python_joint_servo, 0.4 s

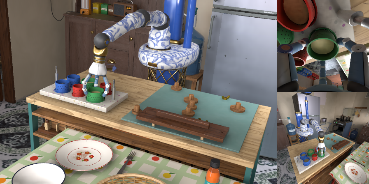R joints -7 74 -30 39 29 64 -43, 737 -43 69, 12 -5 -99, 85 52 8, 82, tips 0 -50 147, 43 24 147, -41 23 146. Torso joints 566. Base. Camera 2034 784 698, -84 -39 -38, -44 90 6
arm.servo_j([-0.117, 1.293, -0.525, 0.681, 0.507, 1.122, -0.754])
arm.gripper.move(0.082)
arm.move_thumb(0.000, -0.050, 0.147)
arm.move_index(0.043, 0.024, 0.147)
arm.move_middle(-0.041, 0.023, 0.146)
torso.move(0.566)
base.move(0.000, 0.000, 0.000)

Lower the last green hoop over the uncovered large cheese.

arm.servo_j([-0.116, 1.266, -0.526, 0.676, 0.498, 1.153, -0.751])
arm.gripper.move(0.098)
arm.move_thumb(0.000, -0.057, 0.147)
arm.move_index(0.049, 0.029, 0.147)
arm.move_middle(-0.049, 0.029, 0.146)
